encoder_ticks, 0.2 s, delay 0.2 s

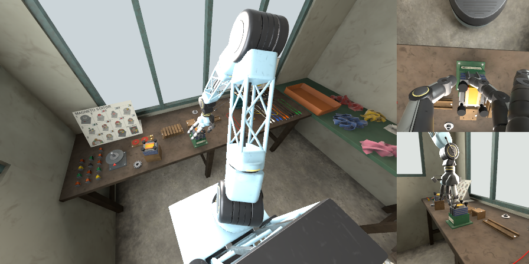R joints 30 32 17 120 -19 30 -86, 591 -153 158, 0 -1 -100, 5 100 -1, 25, tips 0 -26 176, 30 119 162, 0 23 178, -30 125 157. Torso joints 557. Camera 10 172 925, 59 -27 -76, -41 -91 0
2392,2418,2243,3418,1829,2386,1069,25,0,-26,176,30,119,162,0,23,178,-30,125,157,557

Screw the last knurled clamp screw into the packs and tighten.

2401,2455,2249,3340,1832,2431,1050,27,0,-27,176,30,124,156,0,24,178,-30,125,157,557
